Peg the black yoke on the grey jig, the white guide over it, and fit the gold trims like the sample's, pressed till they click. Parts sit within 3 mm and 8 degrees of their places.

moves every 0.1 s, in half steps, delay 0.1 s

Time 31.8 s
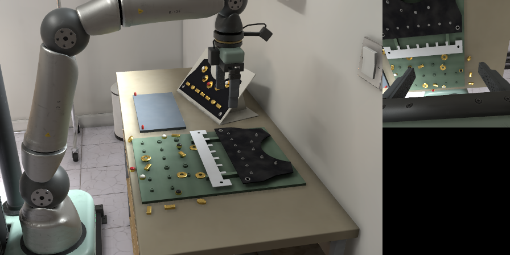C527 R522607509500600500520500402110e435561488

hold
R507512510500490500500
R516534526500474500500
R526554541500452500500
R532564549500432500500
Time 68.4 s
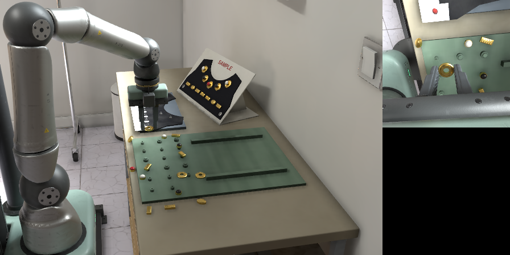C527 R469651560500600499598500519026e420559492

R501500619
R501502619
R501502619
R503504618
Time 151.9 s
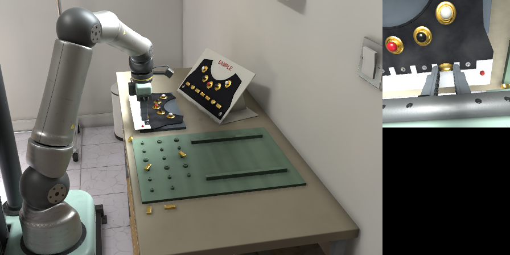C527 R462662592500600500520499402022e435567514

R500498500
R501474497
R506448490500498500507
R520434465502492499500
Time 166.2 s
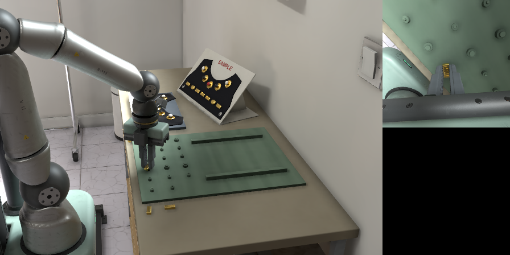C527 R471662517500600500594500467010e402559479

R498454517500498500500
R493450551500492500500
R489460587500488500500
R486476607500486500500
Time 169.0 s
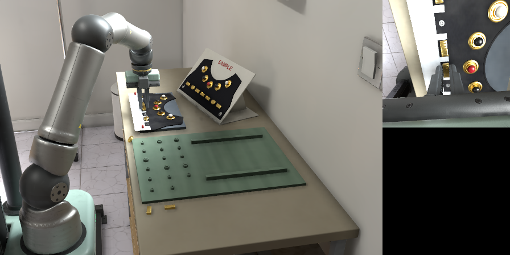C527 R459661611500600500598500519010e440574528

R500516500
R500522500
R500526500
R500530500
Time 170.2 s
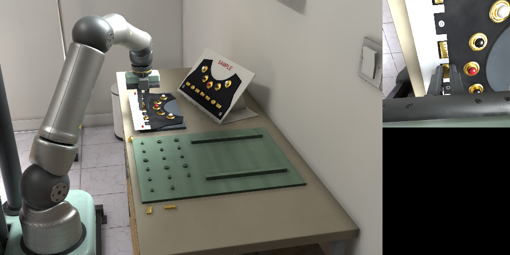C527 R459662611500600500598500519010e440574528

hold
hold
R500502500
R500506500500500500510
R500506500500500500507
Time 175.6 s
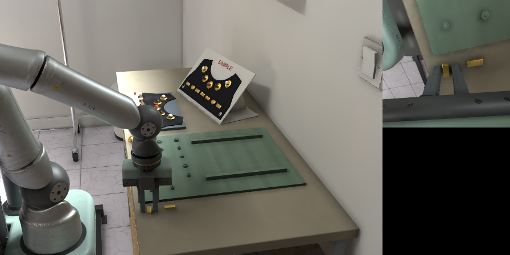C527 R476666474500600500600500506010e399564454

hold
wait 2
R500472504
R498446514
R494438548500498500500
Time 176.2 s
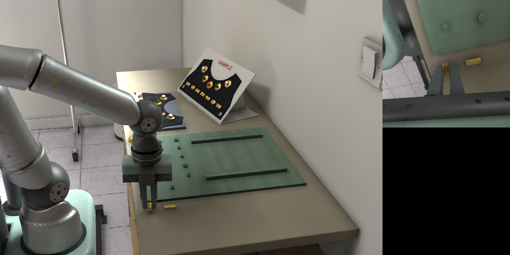C527 R476660475501600500600499506010e396565452

R491442586
R488462610501498502500
R486484620501496502500
R486496625501496502500e542484537
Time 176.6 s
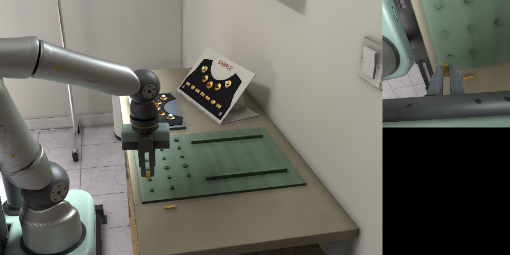C527 R474651498500600499600500508010e399564455

R484500626503496501500
R484500626502496499500
R484500626502496499500
R487502626503494501500
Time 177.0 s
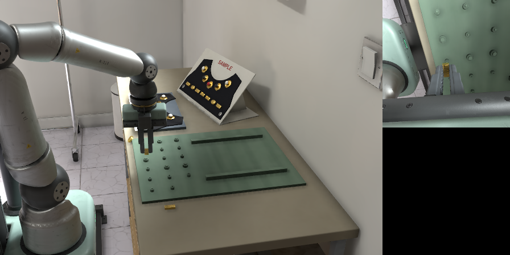C527 R470651521501600499599500511010e406561464

R487502626
R485502627500496500500
R484502626500496500500
R487502626502496499500
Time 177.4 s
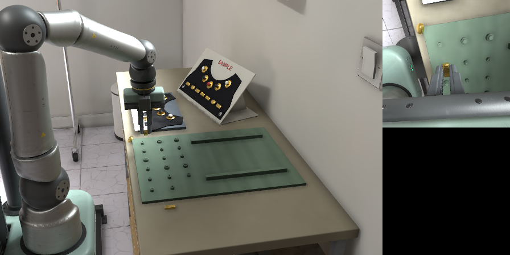C527 R467651553500600499599500515010e416559486

R486502625503496501500
R486502625501496502500
R486504625502496499500
R488508624502496499500e514526596
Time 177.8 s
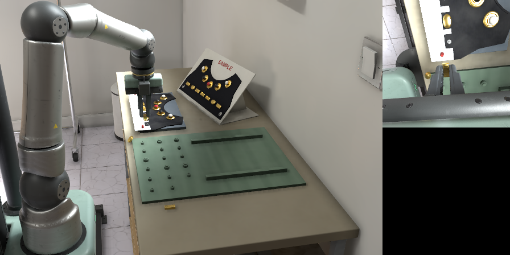C527 R464651577500600499598500517010e421561501

R488512619
R489522596502498499500
R492526563502498499500
R496518531
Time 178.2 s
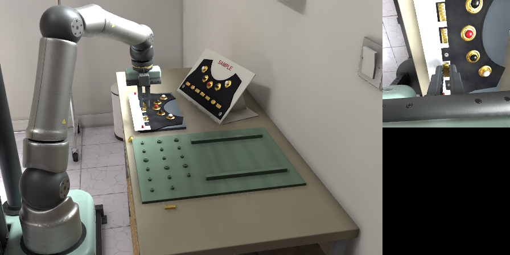C527 R461654600500600500598500519010e424567521

hold
R502500499
hold
hold
R500500500
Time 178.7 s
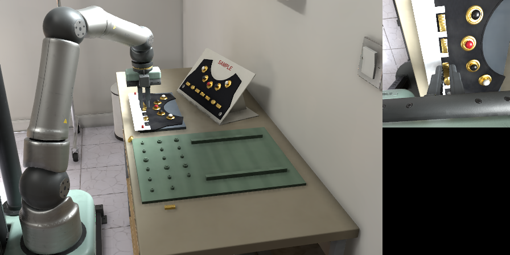C527 R461656602500600500598500520010e424569524

R500508500
R500524500
R502530499
R502522499
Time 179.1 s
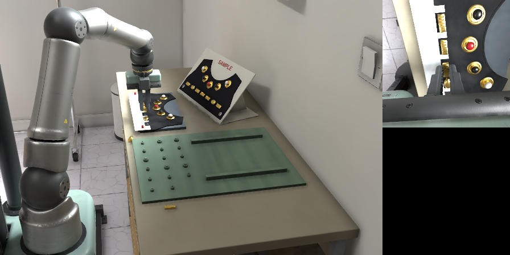C527 R461660602500600500598500520010e425569525

R500516500
R500514500
R500514500
R500520500
R500524500
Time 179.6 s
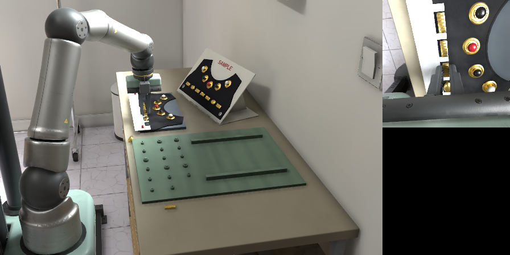C527 R461662602500600501598499520010e425570526

R500528500
R500530500
hold
R500522500
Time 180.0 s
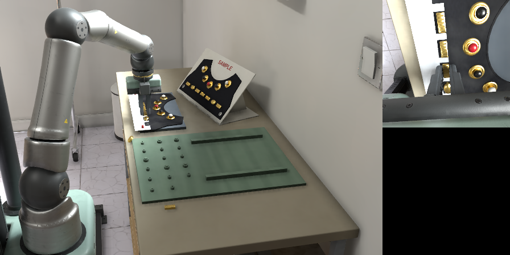C527 R461662602500600501598499520010e425570526

R500512500
R500504500
R500496500
R500492500
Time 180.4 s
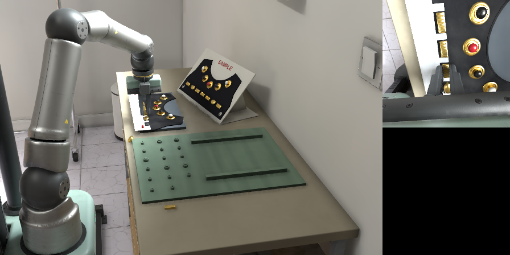C527 R461662602500600500598500520010e425570526

hold
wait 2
R500502500
R500506500500500500510
R500504500500500500507
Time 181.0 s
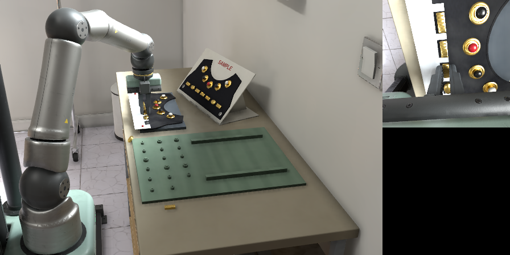C527 R461662602500600500598500520010e425570526

hold
hold
R500496500
R502474495500502500500
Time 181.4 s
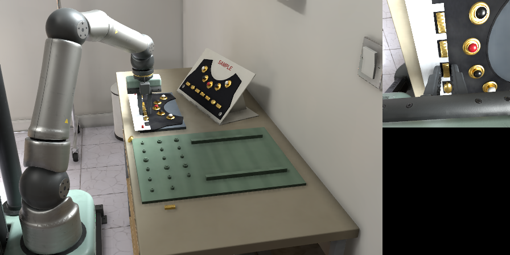C527 R461662602500600500598500520017e425570526

R504450482500506500500
R512442446500516500503
R519452411500526500500
R523470389500534500500
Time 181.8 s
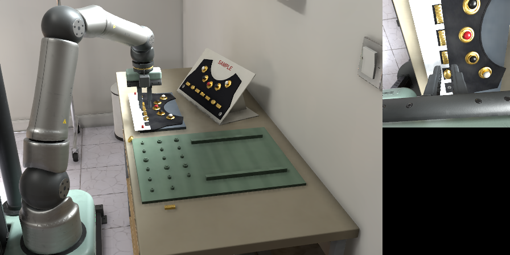C527 R463652594500600500599500511020e423565515

R526486382498540501500
R527496380498544501500
R526500381500546500500
R526500381500548500500
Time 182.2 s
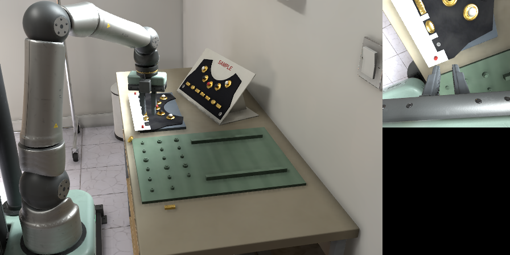C527 R469649568500600500598500480020e419560495

R526500382498550501500
R526500382498552501500
R526500381497554499500
R526500381497554499500e476502433
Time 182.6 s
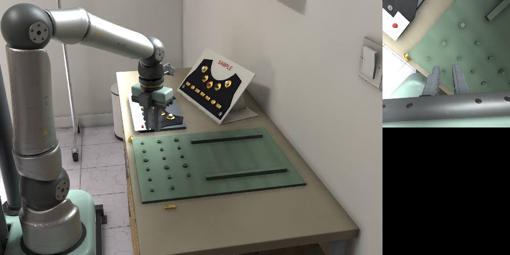C527 R475649541500600500583500444020e414559479

R526500382500552500500
R526500382500550500500
R526500381498548501500
R527500380498546501500
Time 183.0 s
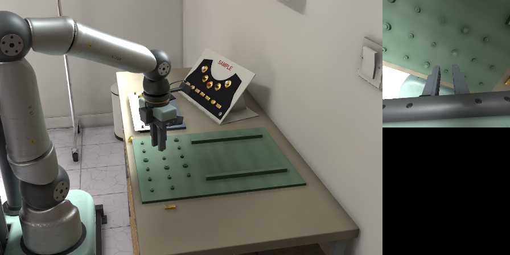C527 R480649515500600501554501416020e408560468

R526502381497544499500
R526506382497538499500
R527510389500532500500
R521520410500524500500e506498503
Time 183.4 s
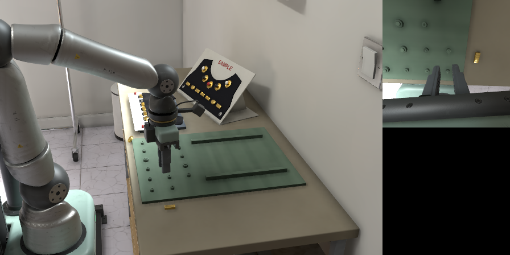C527 R486650489500600500525501403020e404560466

R513526439497516499500e512498505
R509518470
hold
R500500500500500500500
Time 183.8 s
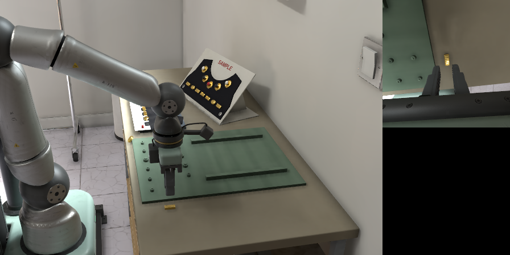C527 R488654477500600500515500401020e406560467

hold
R500504500
R500528500
R498554501500498500500
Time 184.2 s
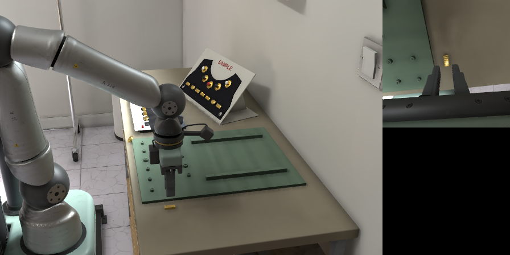C527 R488657477500600500515500401020e407560468

R498554501
R500538500
R500520500
R500506500
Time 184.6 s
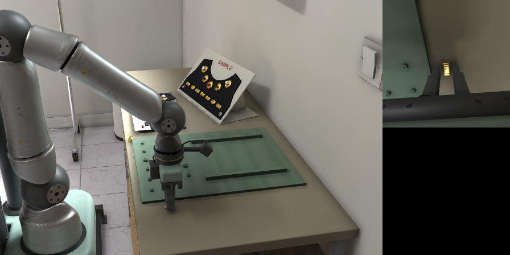C527 R488666477500600500516500401020e412559472

hold
R500500500500500500480
R500500500
hold
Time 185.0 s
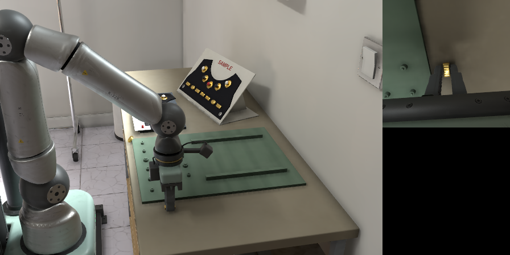C527 R488666477500600500516500401010e412559472

hold
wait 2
R499474503500498500500
R498448513500494500500
R490438541500482500500
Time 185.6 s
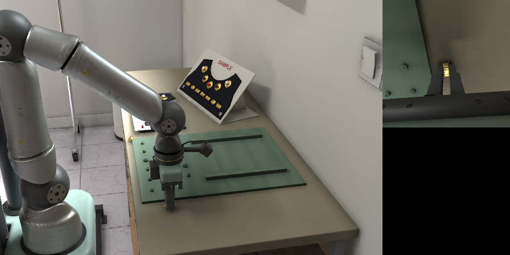C527 R488662478500600500517500402010e408560469

R484442576500470500500
R478460600500462500500
R477480611500456500500
R475494617501450502500
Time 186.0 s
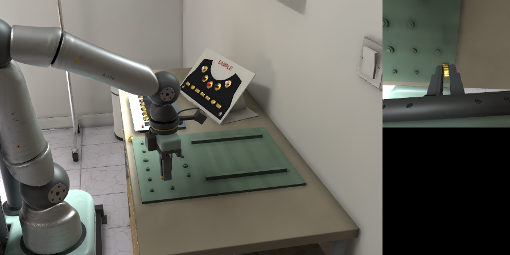C527 R484651495500600499540499409010e405560466

R474500618501448502500e529496516
R475502617503444501500
R475500617502442499500
R475502617500442500500
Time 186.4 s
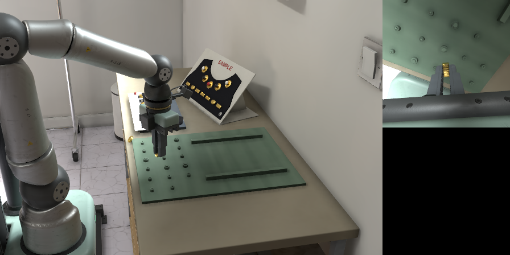C527 R479651521500600500574500433010e412559472

R475502617500440500500
R475500617503442501500
R474500615503444501500
R474502615500446500500
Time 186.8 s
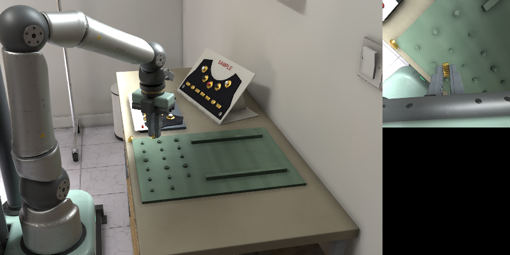C527 R473651547500600500596500472010e417559487

R474504615500450500500
R474506615503456501500
R476512610503462501500
R482520586502472499500
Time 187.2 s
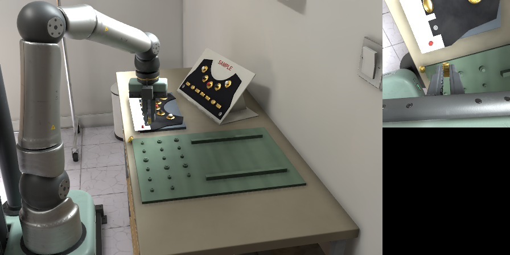C527 R467652572500600500600500508010e421562504

R489526557500482500500
R496516527500492500500
R499506507
R499500498502500499500
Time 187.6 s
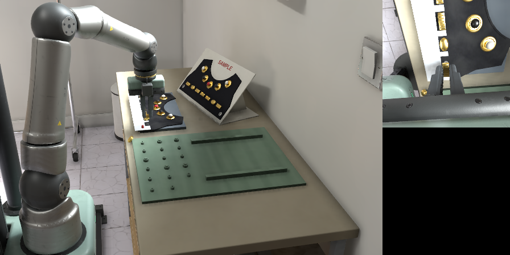C527 R465656583500600499598500520010e422564511

hold
hold
R500514500
R500528500e497504515
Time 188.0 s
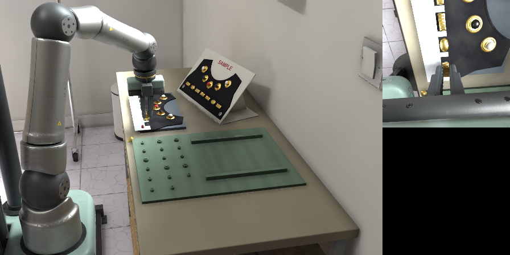C527 R465656583500600500598500520010e422564511

R500528500
R500520500
R502514499
R500514500
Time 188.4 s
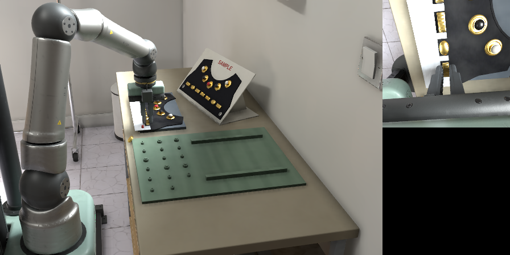C527 R465661583500600500598500520010e422564514

R500516500
R500520500
R500526500
R500530500
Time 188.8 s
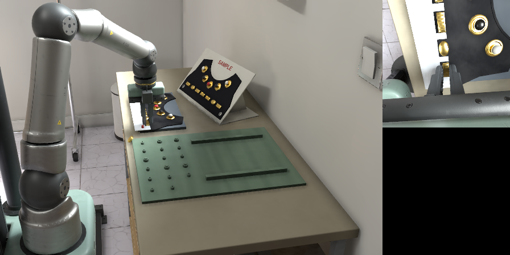C527 R465662583501600501598499520010e422564514

hold
hold
R499516498
R500506500
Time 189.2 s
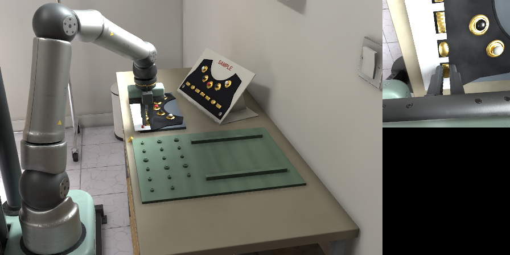C527 R465663583500600500598500520010e422564514

R500498500
R500492500
R500490500
hold
